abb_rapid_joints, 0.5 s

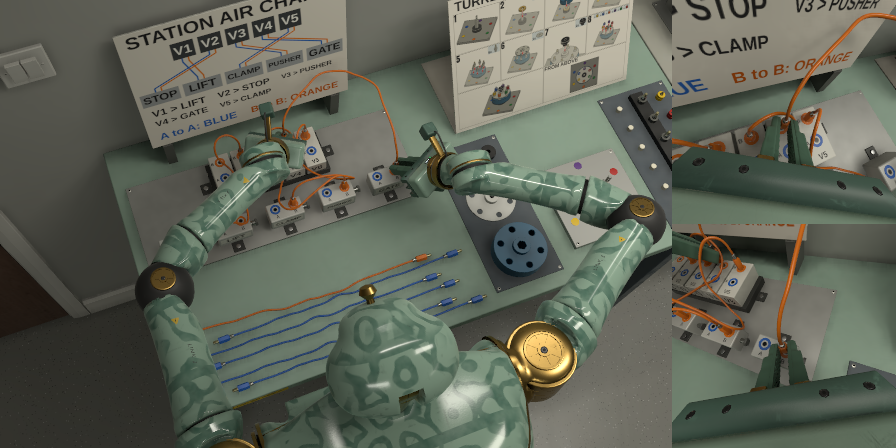R joints 95 66 -99 115 72 -45 44, 564 -246 74, 60 34 -73, 50 -87 0, 12. L joints 97 7 -97 65 78 -52 53, 696 -46 88, 59 -35 -72, -51 -86 1, 12. Torso joints 275. Base. Camera -51 175 1461, 36 -17 -92, -36 -93 3
T_ROB_R: MoveAbsJ [95.1,65.7,-98.9,114.8,72.1,-45.5,44.1], vmax, fine, tool0;
T_ROB_R: g_MoveTo 11.6;
T_ROB_L: MoveAbsJ [96.7,7.4,-97.3,64.7,77.7,-51.6,53.3], vmax, fine, tool0;
T_ROB_L: g_MoveTo 11.6;
Set_torso [275.3];
Set_base [0.0,0.0,0.0];

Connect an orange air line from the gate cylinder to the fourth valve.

T_ROB_R: MoveAbsJ [94.2,65.4,-99.0,114.4,70.9,-45.0,44.5], vmax, fine, tool0;
T_ROB_R: g_MoveTo 0.5;
T_ROB_L: MoveAbsJ [96.0,7.2,-97.5,64.2,77.0,-50.9,53.0], vmax, fine, tool0;
T_ROB_L: g_MoveTo 0.0;
Set_base [-0.1,0.0,0.0];
